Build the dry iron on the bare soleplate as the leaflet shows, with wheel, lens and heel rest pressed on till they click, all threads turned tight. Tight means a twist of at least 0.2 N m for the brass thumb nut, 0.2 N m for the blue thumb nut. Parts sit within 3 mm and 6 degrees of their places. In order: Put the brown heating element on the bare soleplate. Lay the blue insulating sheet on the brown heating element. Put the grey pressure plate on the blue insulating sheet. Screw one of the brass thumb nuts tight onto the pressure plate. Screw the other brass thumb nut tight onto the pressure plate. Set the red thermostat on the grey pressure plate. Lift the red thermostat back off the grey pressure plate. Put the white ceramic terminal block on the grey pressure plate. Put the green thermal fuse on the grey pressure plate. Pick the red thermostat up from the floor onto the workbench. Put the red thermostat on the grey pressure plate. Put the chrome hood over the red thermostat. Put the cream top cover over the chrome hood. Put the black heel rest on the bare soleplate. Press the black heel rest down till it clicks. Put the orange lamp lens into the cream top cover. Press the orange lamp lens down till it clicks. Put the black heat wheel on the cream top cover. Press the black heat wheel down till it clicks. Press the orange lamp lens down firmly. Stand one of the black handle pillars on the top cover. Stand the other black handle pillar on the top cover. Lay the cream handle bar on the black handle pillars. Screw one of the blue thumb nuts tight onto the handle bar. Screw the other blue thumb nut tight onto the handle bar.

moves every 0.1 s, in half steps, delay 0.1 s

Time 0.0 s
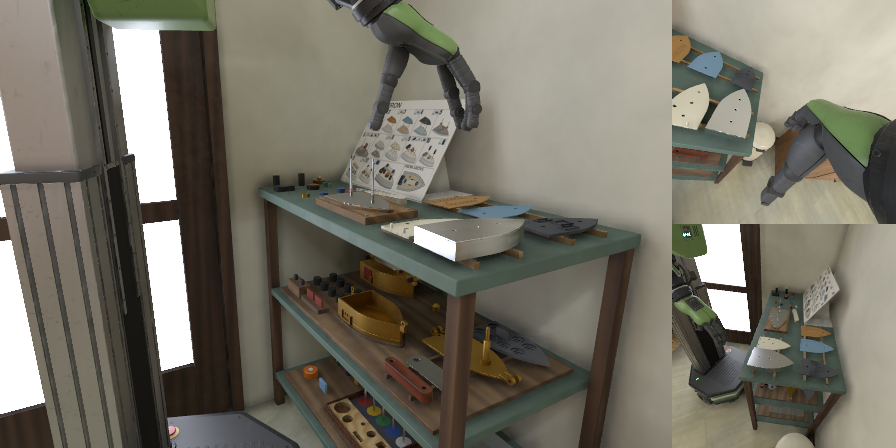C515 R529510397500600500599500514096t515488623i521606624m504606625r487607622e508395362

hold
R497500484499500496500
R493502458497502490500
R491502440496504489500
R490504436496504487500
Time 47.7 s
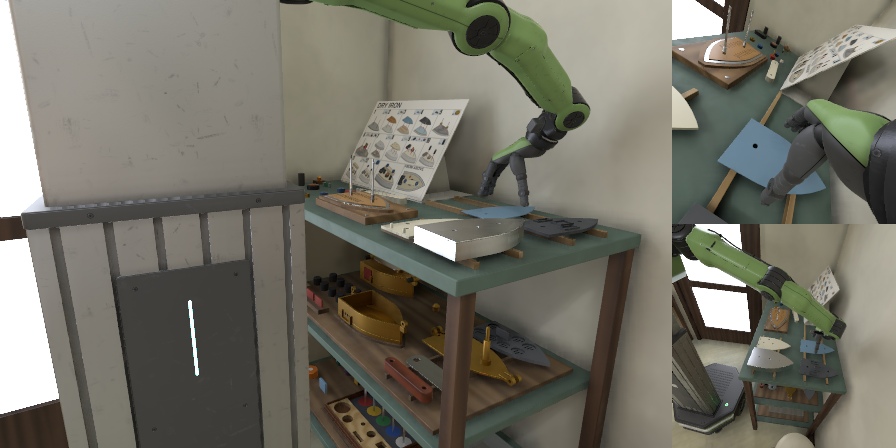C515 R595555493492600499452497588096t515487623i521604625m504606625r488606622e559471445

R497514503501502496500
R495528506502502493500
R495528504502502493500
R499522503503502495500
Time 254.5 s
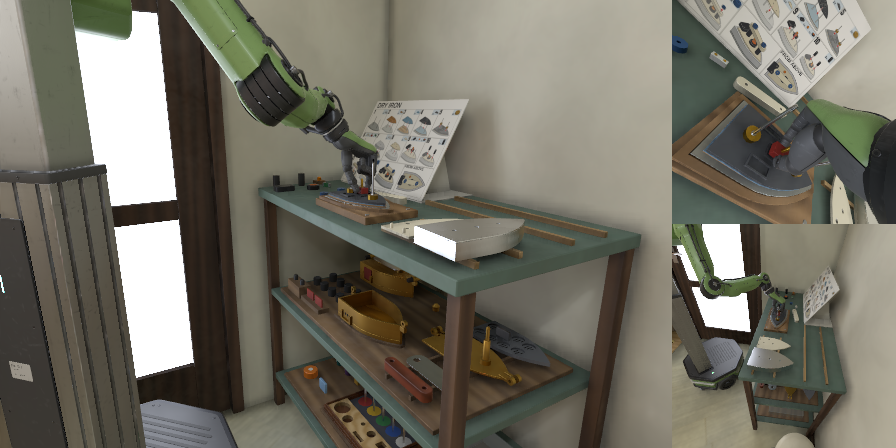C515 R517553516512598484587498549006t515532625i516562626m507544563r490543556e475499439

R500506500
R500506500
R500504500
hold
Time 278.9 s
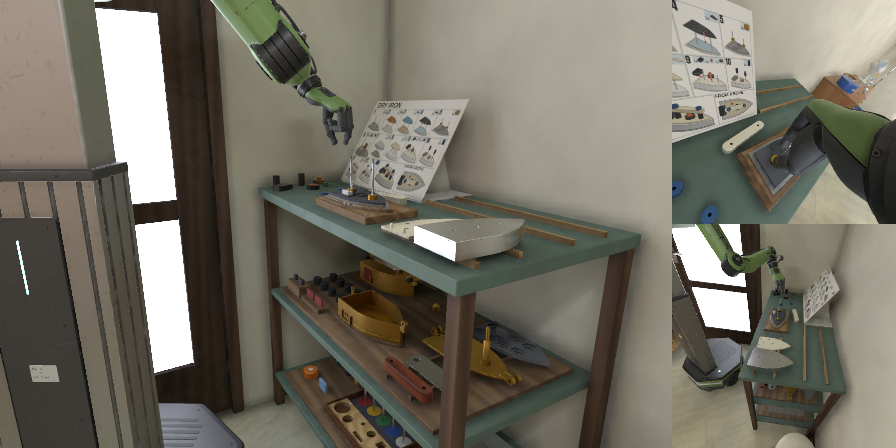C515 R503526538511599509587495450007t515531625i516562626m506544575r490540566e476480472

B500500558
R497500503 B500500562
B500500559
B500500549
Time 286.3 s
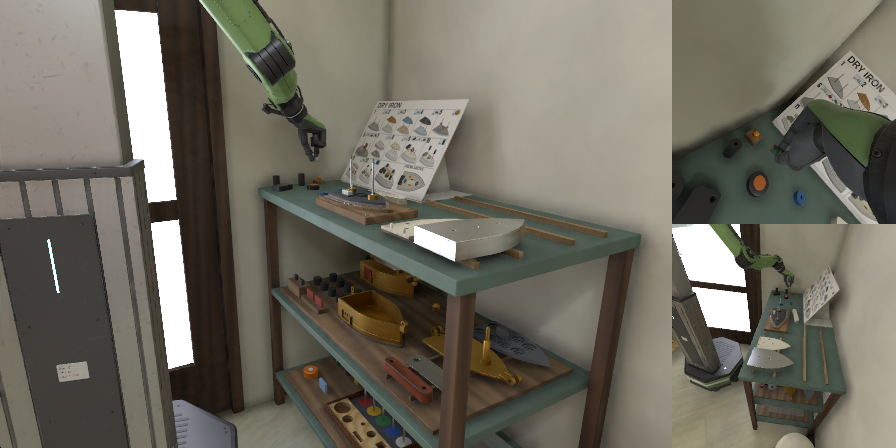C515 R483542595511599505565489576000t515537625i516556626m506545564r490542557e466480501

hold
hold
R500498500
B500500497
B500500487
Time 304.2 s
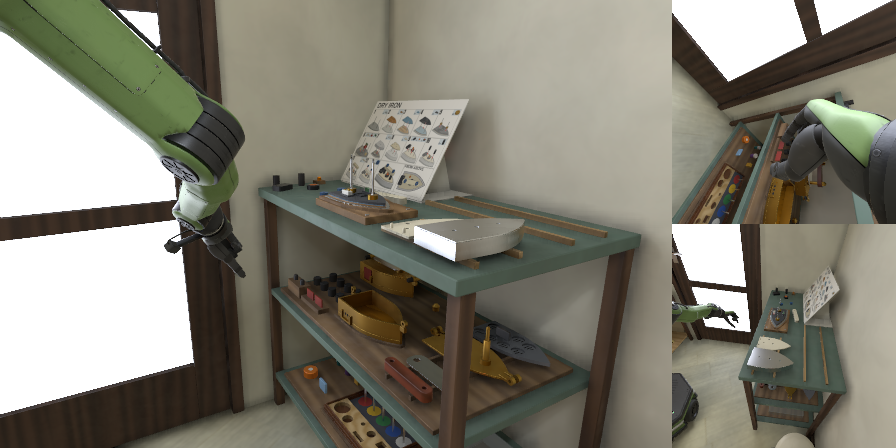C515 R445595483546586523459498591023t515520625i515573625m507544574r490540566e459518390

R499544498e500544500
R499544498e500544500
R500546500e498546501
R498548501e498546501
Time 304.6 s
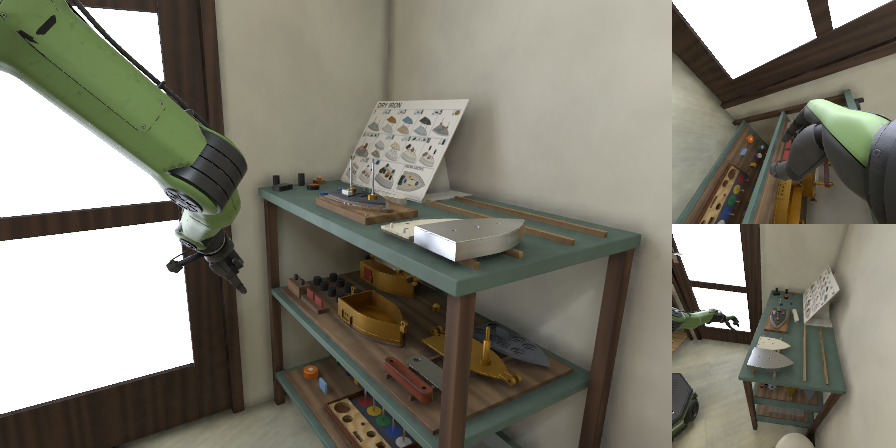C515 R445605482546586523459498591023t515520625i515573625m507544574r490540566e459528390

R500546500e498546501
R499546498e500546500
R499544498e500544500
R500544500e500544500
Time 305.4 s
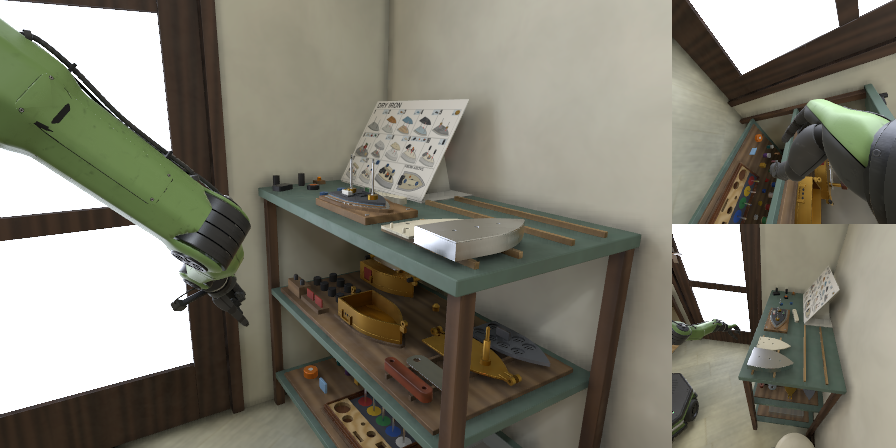C515 R445625482546586523459498591023t515520625i515573625m507544574r490540566e459548390

R499544498e500544500
R499544498e498544501
R500542500e500542500
R500544500e498544501
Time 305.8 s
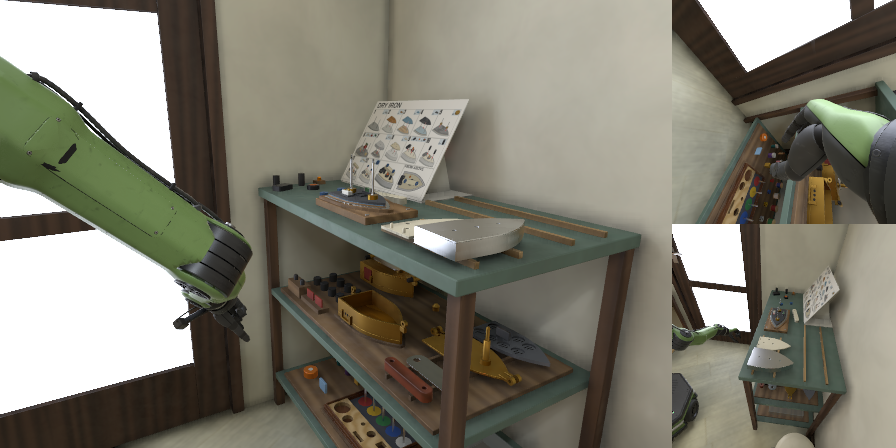C515 R445634482546586523459498591023t515520625i515573625m507544574r490540566e459557390

R500544500e498544501
R499544498e500544500
R498538501e504540501
R500530500e506536500
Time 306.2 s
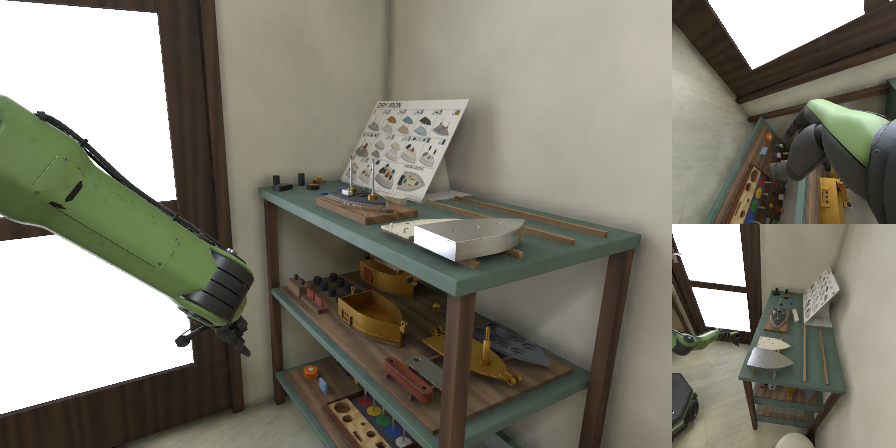C515 R445643482546586523459498591023t515520625i515573625m507544574r490540566e459564390

R500524500e504526501
R500518500e500518500
R500510500e500512500
hold
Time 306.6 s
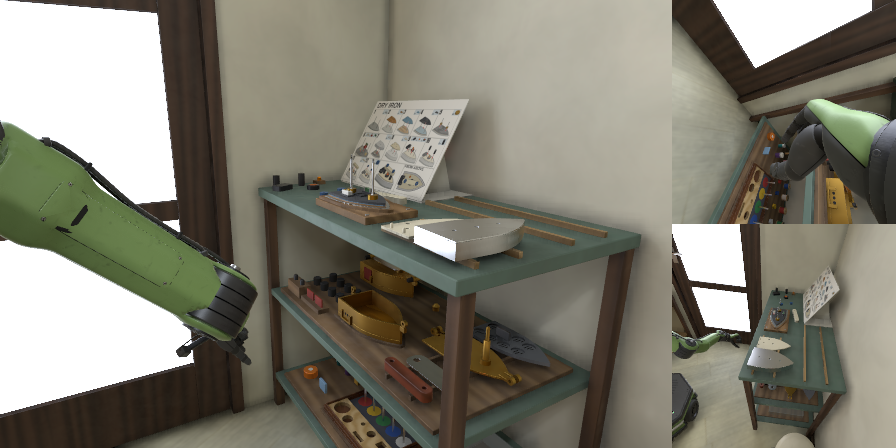C515 R445647482546585523459497591023t515520625i515573625m507544574r490540566e460570390

hold
hold
R500502500
R498508501e498508501
R498514501e498516501
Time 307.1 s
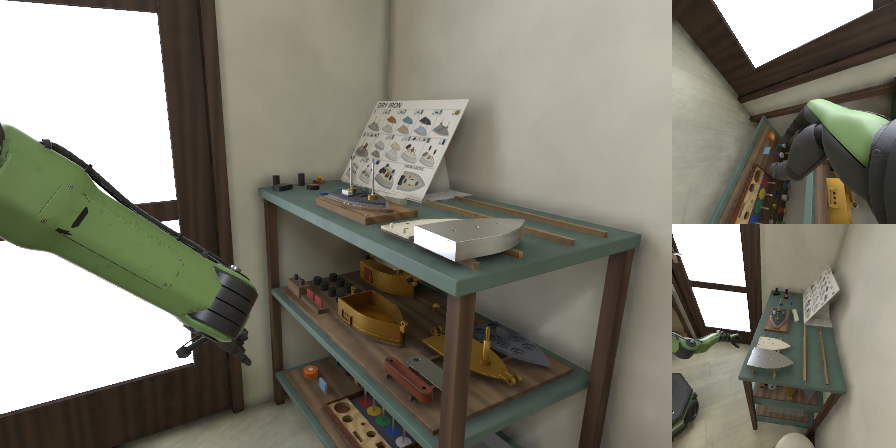C515 R445648482546585523459497591023t515520625i515573625m507544574r490540566e460571390

R500520500e500520500
R500526500e500526500
R500532500e500532500
R500538500e500538500
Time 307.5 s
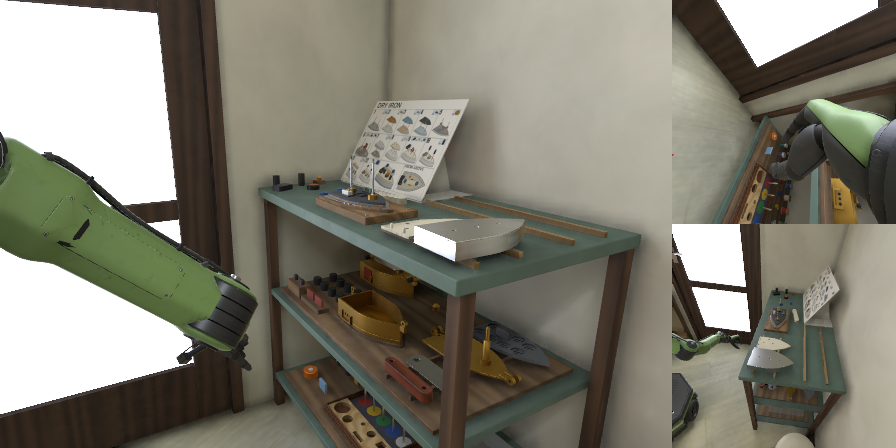C515 R445652482546585523459497591023t515520625i515573625m507544574r490540566e460575390

R500544500e498542501
R500550500e496548499
R500552500e494550500
R499550498e496548499
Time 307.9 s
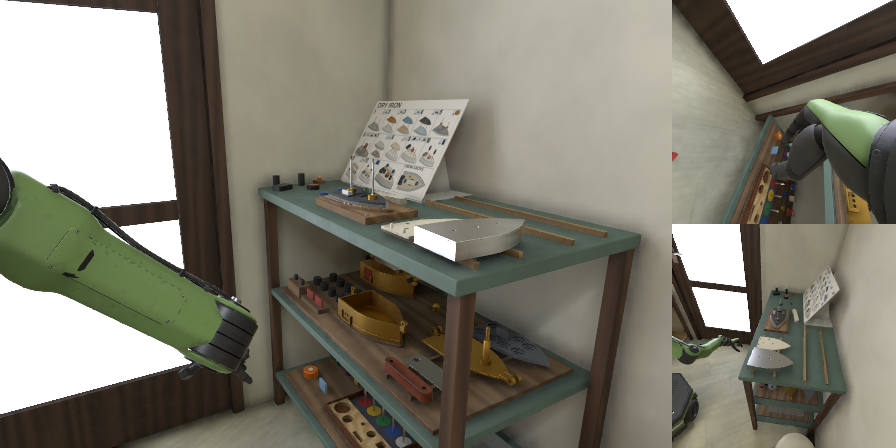C515 R445663483546585523459498591023t515520625i515573625m507544574r490540566e459587390

R499548498e497546499
R500544500e500544500
R500544500e500544500
R500544500e500544500
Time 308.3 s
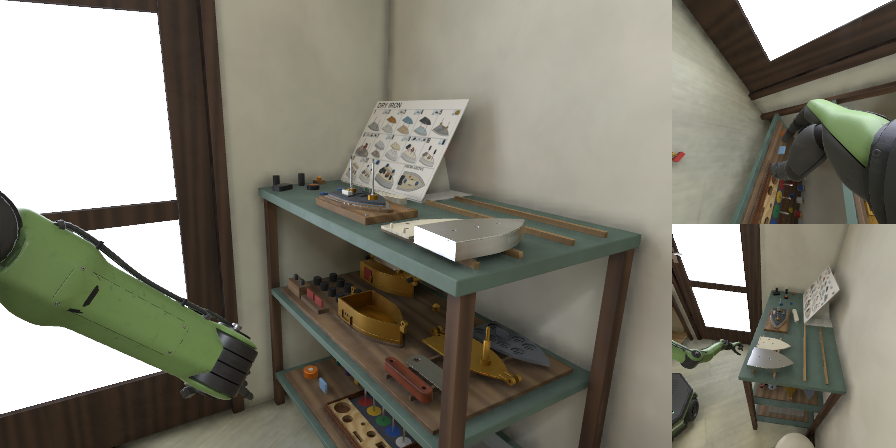C515 R445672482546586523459498591023t515520625i515573625m507544574r490540566e459595390

R499548498e497546499
R500546500e498546501
R500546500e498546501
R500546500e498546501
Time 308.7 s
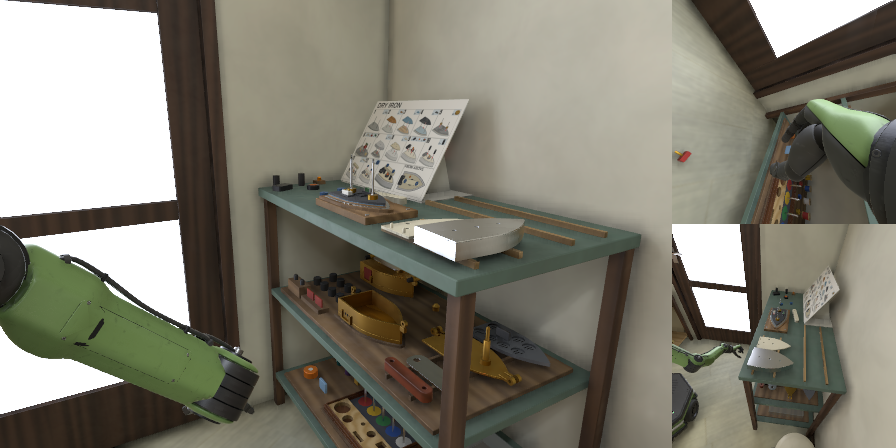C515 R445683483546586523459498591023t515520625i515573625m507544574r490540566e459607390

R499546498e498546501
R500544500e500544500
R500544500e500544500
R500546500e498546501
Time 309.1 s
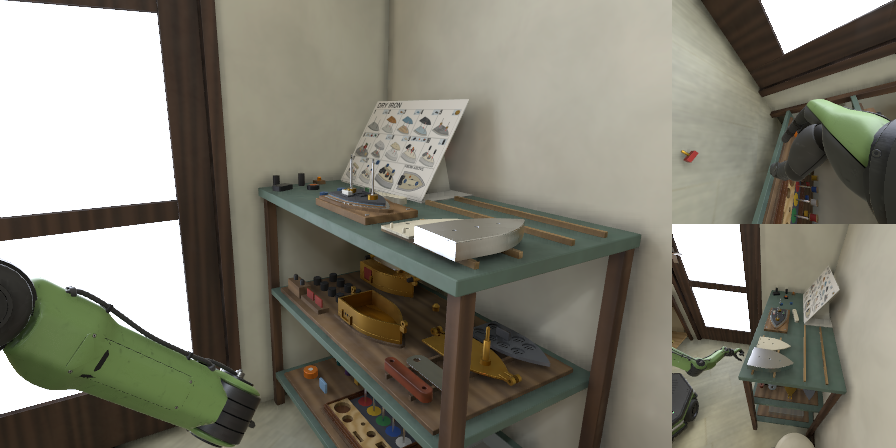C515 R445693483546586523459498591023t515520625i515573625m507544574r490540566e459617390

R499548498e498546501
R499544498e500544500
R500544500e500544500
R500546500e498546501
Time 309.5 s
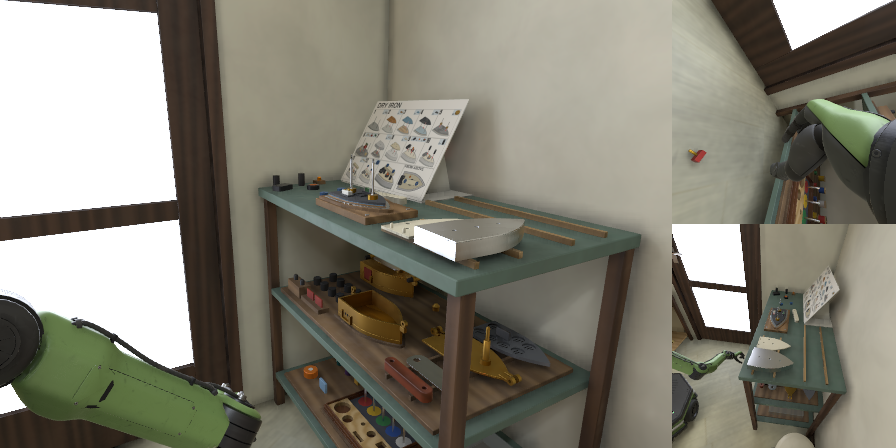C515 R445702482546586523459498591023t515520625i515573625m507544574r490540566e459624390

R500548500e498546501
R500546500e498546501
R500544500e500544500
R500544500e500544500
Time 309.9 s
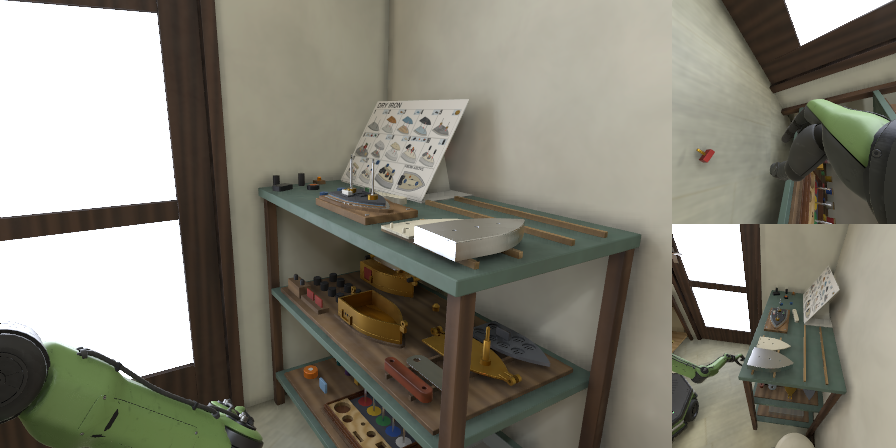C515 R445713482546586523459498591023t515520625i515573625m507544574r490540566e459637390

R500544500e500544500
R500546500e498546501
R499544498e500544500
R499544498e500544500
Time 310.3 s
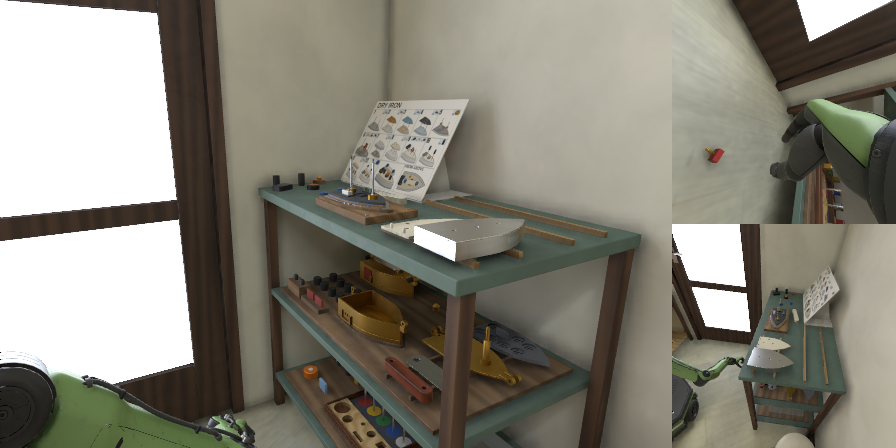C515 R445723482546586523459498591023t515520625i515573625m507544574r490540566e459647390

R500544500e500544500
R500546500e498546501
R500546500e498546501
R500546500e498546501
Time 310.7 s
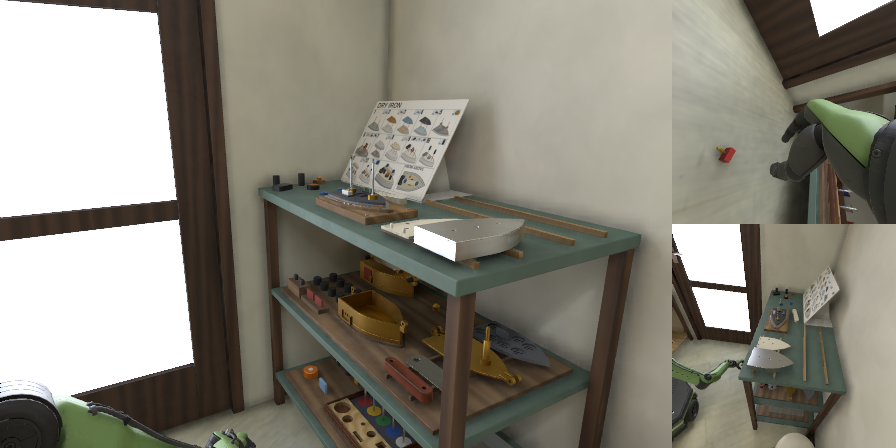C515 R445732482546585523459498591023t515520625i515573625m507544574r490540566e459656390

R500546500e498546501
R500544500e500544500
R500540500e502542499
R500532500e506536500
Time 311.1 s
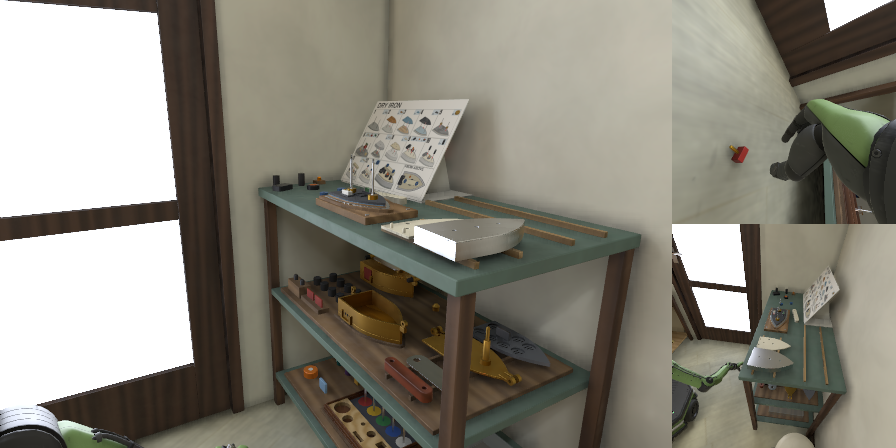C515 R445742482546586523459498591023t515520625i515573625m507544574r490540566e459666390

R500524500e504528501
R500518500e502520499
R500512500e500514500
hold
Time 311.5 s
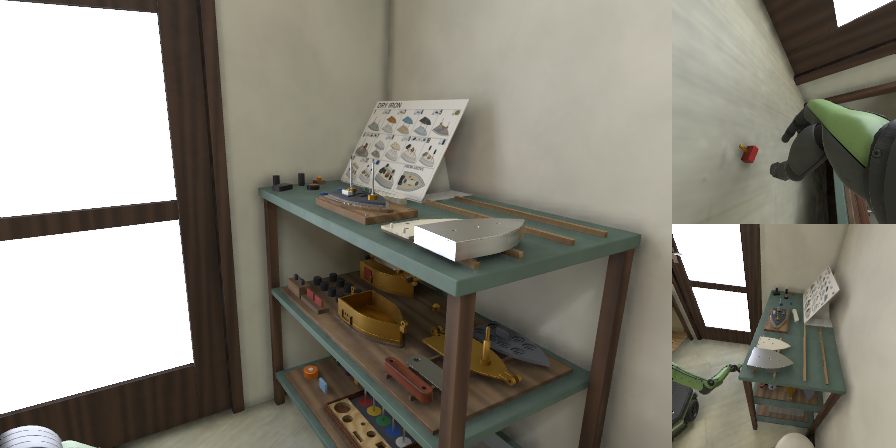C515 R445747482546585524459497591023t515520625i515573625m507544574r490540566e460671390

R500502500
hold
hold
hold
R501522502500492500500
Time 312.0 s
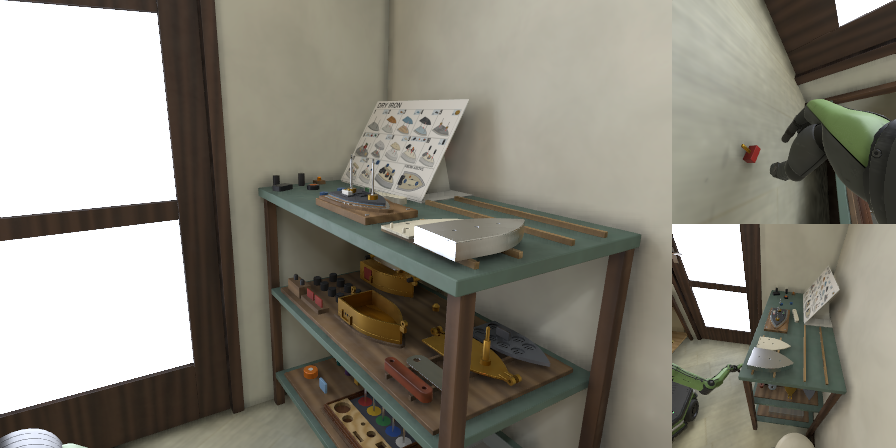C515 R445748482546585523459497591023t515520625i515573625m507544574r490540566e460671390

R503544503500486500500
R503552503501490502500
R503546501499496503500
R500540500498498501500
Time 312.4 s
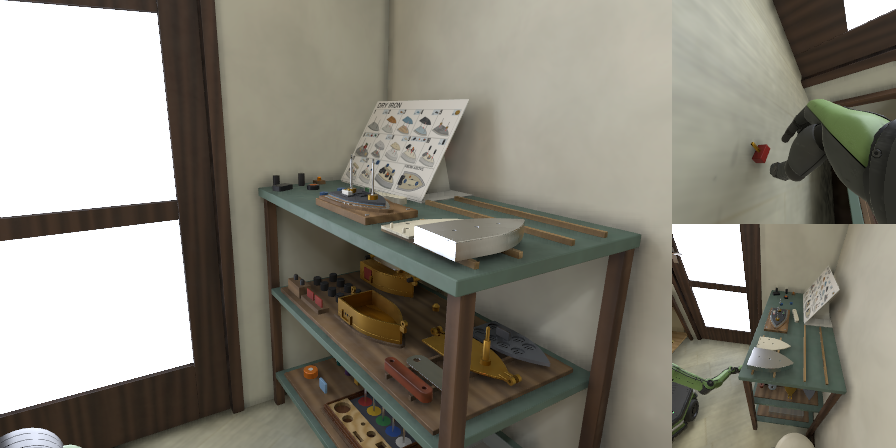C515 R446756483544586527453497588023t515520625i515573625m507544574r490540566e454676390

R500532500
R501522502
R500518500
R498510501500500500500
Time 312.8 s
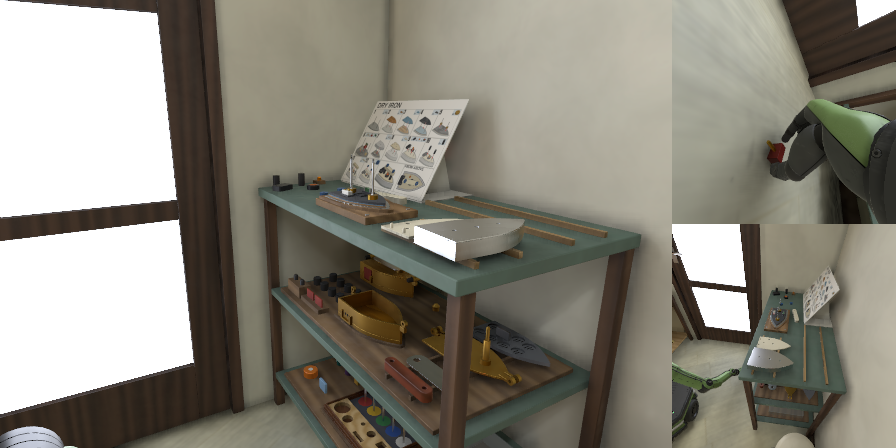C515 R446762483544586526452498588023t515520625i515573625m507544574r490540566e449679391

R500508500
R500504500
hold
hold
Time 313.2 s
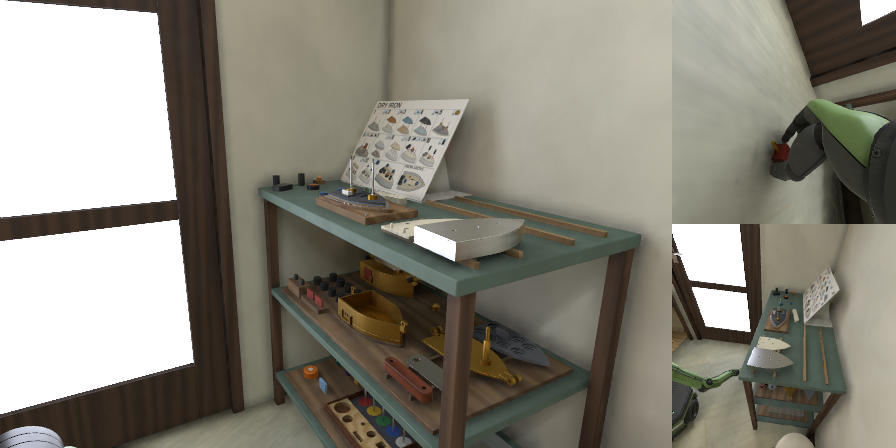C515 R446764483544586526452498588023t515520625i515573625m507544574r490540566e448679392

Rt500506500i499497500
Ri499496500
Rt501507500i500496500
Rt501506500i500495500
Rt501506500i500495500
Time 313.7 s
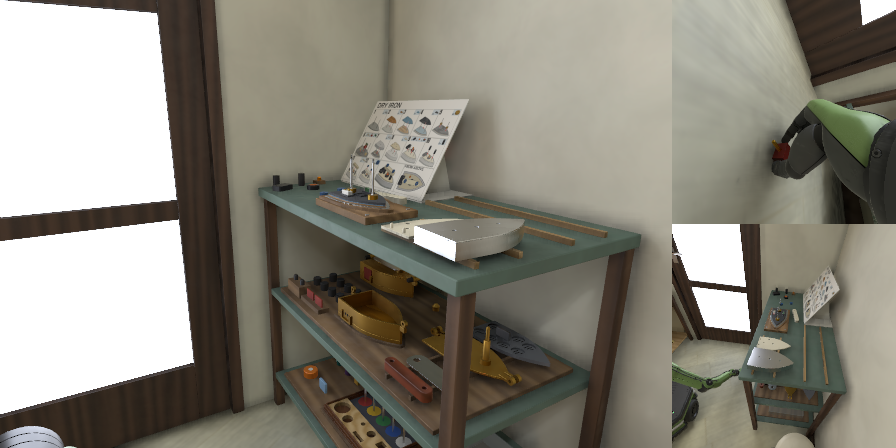C515 R446764483544586526452498588017t514525625i515570625m507544574r490540566e448679391

Rt501506499i500495500
Rt501503499i500499500
Rt502507498i501495499
Rt502511497i502491497m500500497r500500497
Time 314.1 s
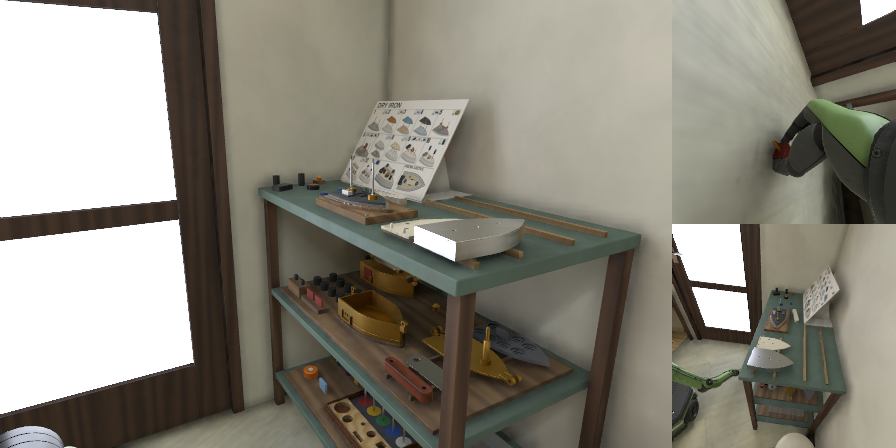C515 R446764483544586526452498588014t514527625i515568626m507544574r490540566e448679391

Rt501507498i501493498
Rt501505499i501495499m500500497r500500497
Ri500495499m500500497r500500497
Rm500500497
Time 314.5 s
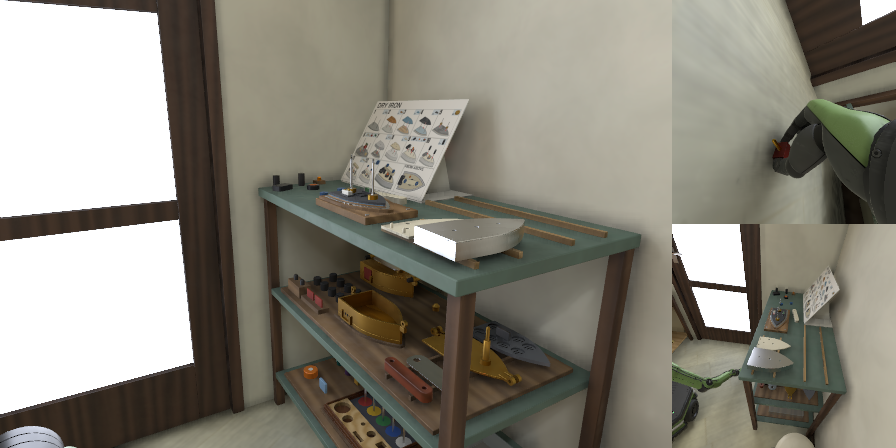C515 R446764483544586526452498588013t514528624i515567625m507544570r490540561e448679392

Rm500500497r500501498
hold
hold
R500498500
R500494500
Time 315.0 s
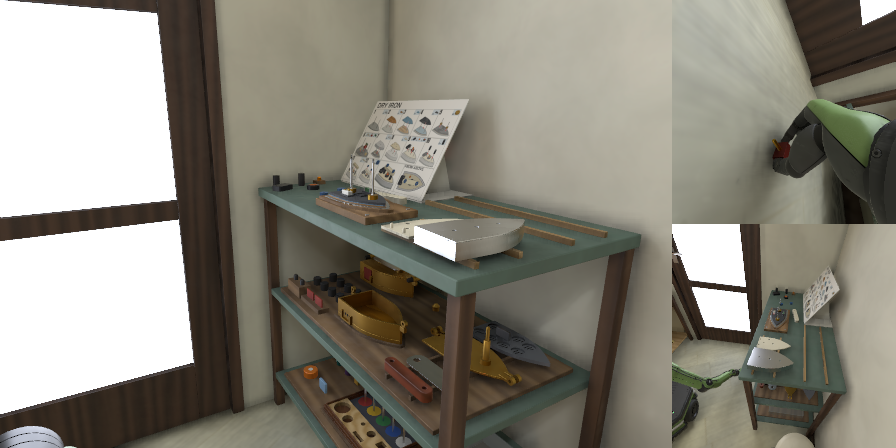C515 R446764483544586526452498588013t515528624i515567625m507544567r490541560e448679391

R500488500
R500484500
R502478499
R502472499502500499500
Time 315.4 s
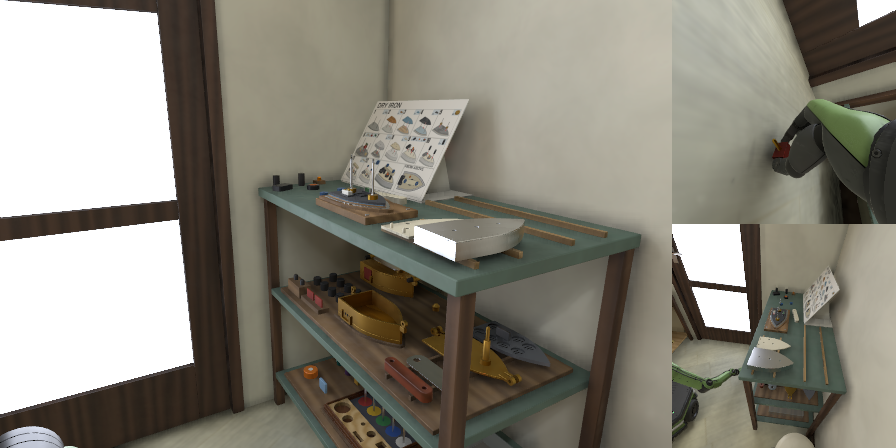C515 R446761483544586526452498588013t515528624i515567625m507544567r490541560e451678391

R500464500
R500460500502502499500
R500472500
hold
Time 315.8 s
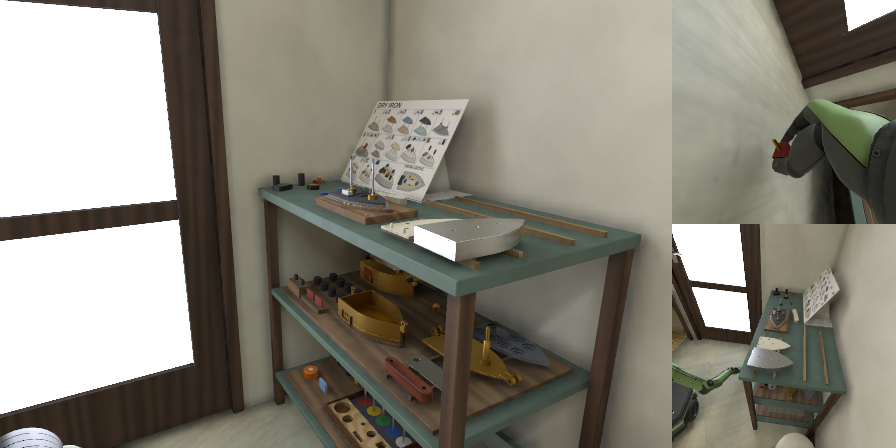C515 R446753483544585527453497588013t515528624i515567625m507544567r490541560e457674390

hold
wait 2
R498496501
R500488500e500490500
R500480500t499505499e500480500
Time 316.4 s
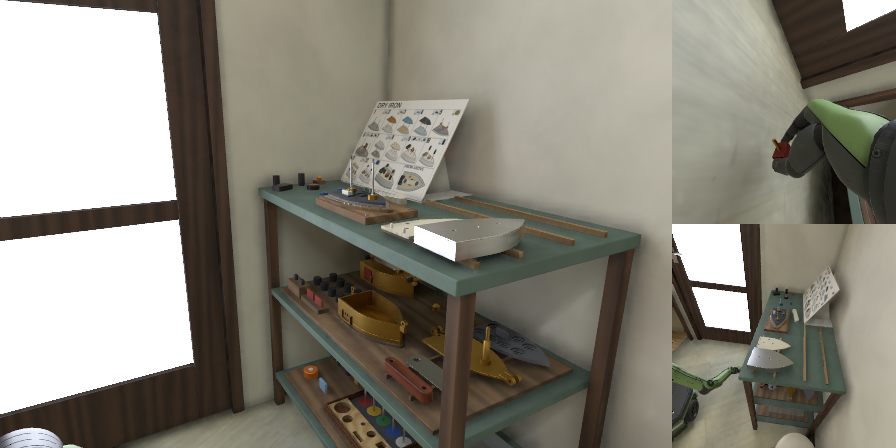C515 R446753483544585527453497588013t515528624i515567625m507544567r490541560e457674390

R500474500e498474501
R500468500e498468501
R500460500e500460500
R500454500e502456499
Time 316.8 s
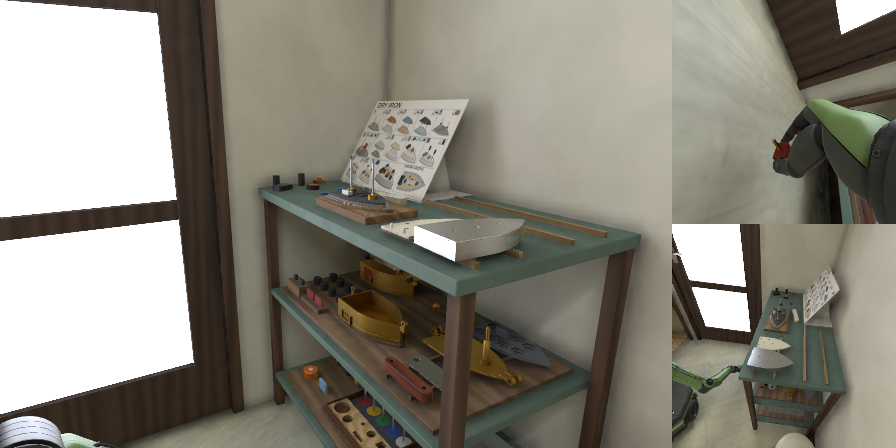C515 R446746483544585527453497588013t514528624i515567625m507544567r490541560e457666390

R500448500e506452500
R500446500e506450500
R500450500e504452501
R500454500e502454499
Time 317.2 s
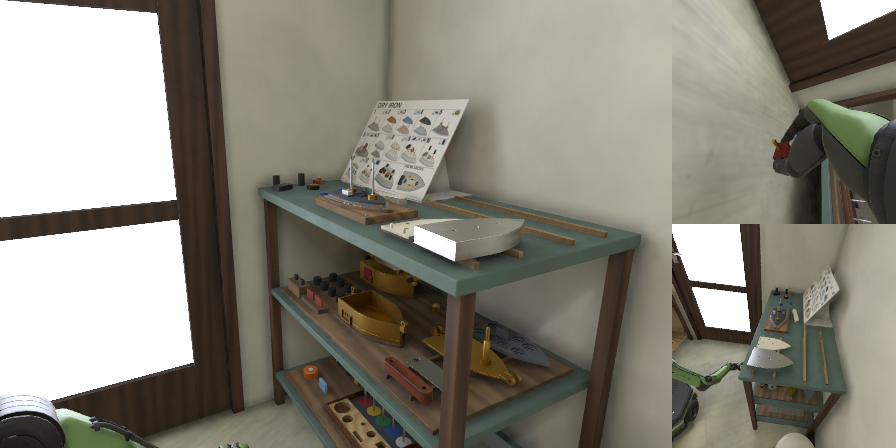C515 R446735483545585527453497588013t514528624i515567625m507544567r490541560e458655390

R501456502e500456500
R501456502e500456500
R500456500e500456500
R500456500e500456500
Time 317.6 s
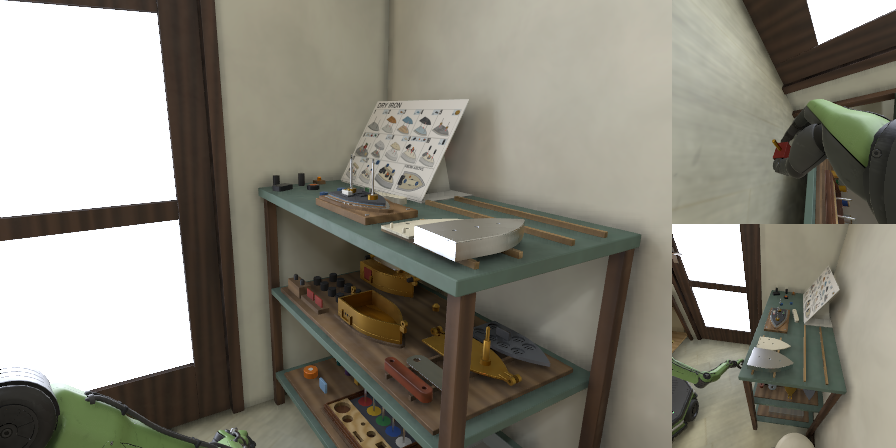C515 R446726483545585527453497588013t514528624i515567625m507544567r490541560e458646390

R500454500e502456499
R500456500e500458500
R500456500e500456500
R500454500e500456500
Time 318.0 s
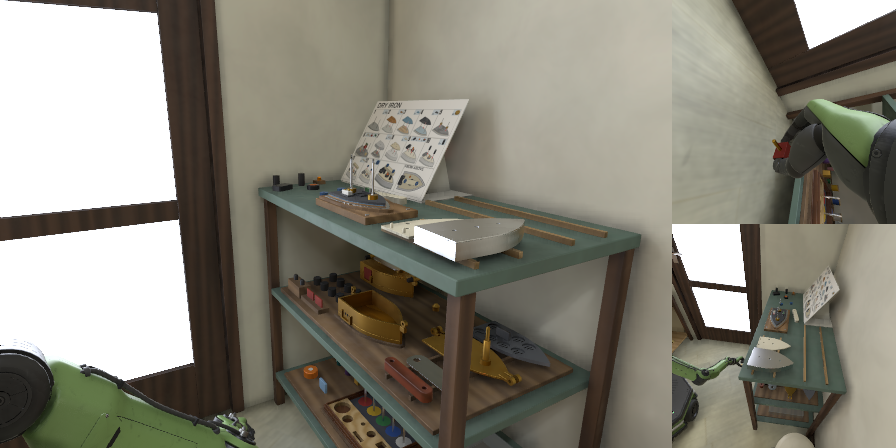C515 R446716483545585527453497588013t514528624i515567625m507544567r490541560e458636390

R500452500e502454499
R500452500e502454499
R500456500e500456500
R500456500e500458500
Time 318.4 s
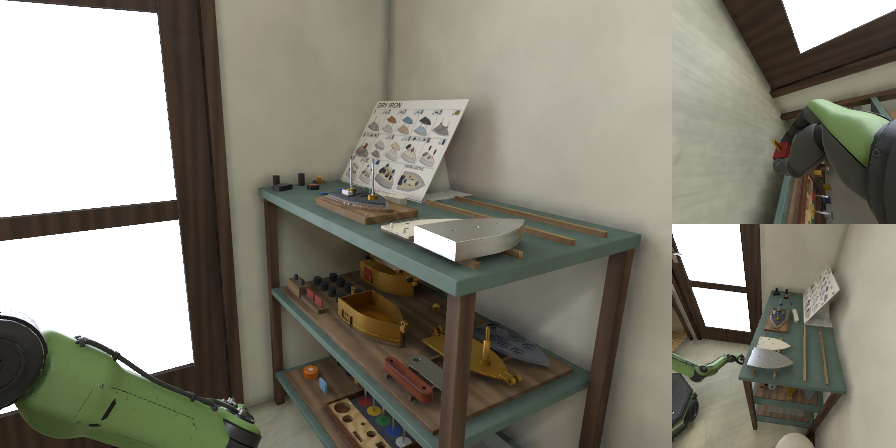C515 R446706483545585527453497588013t514528624i515567625m507544567r490541560e458626390

R500456500t502505499e500456500
R500454500e500456500
R500456500e500456500
R500456500e500458500
